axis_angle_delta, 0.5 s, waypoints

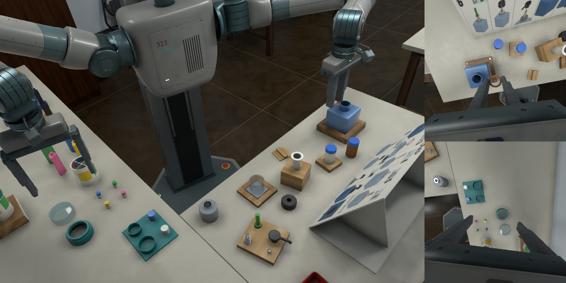R 437 -454 259, 0 0 -100, 0 -100 0, 128. L 458 382 157, 0 -1 -100, 21 -98 1, 36. Base. Camera 1116 -309 833, -70 26 -67, 44 89 -11

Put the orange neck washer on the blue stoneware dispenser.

right position: 0.0 0.0 0.0; rotation: -0.42 -0.91 0.06 0.1
left position: 0.3 6.4 0.3; rotation: 0.24 -0.09 0.97 2.0; gripper: 3.3
base: 0.0 0.0 0.0
